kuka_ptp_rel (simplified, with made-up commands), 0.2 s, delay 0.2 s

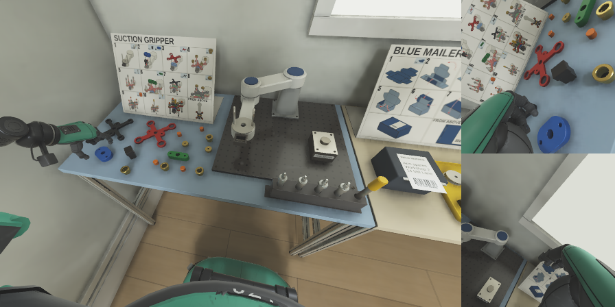R joints 117 45 -53 94 78 -114 42, 478 -213 498, 0 -1 -100, 100 0 0, 96, tips 15 -12 123, 21 106 124, 4 106 125, -13 107 122, -28 104 102. L joints 68 102 -88 97 118 -25 -59, 416 555 28, 13 23 -96, -88 48 0, 47, tips 15 -4 124, 15 -89 125, 6 -44 74, -10 -40 66, -21 -39 59. Torso joints 231. Base. Head 11 45. Camera 139 16 481, 59 14 -80, 19 -98 -3

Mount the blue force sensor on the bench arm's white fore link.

R: PTP_REL {A1 0.00, A2 0.06, A3 0.03, A4 0.06, A5 0.03, A6 -0.01, A7 0.00}
L: PTP_REL {A1 -0.18, A2 -1.07, A3 -1.31, A4 -1.00, A5 1.53, A6 1.33, A7 -1.78}
L: GRIP(35.0)
L: SET_thumb({thumb_x 0.1, thumb_y -1.6, thumb_z 0.0})
L: SET_index({index_x 0.0, index_y 2.0, index_z 0.0})
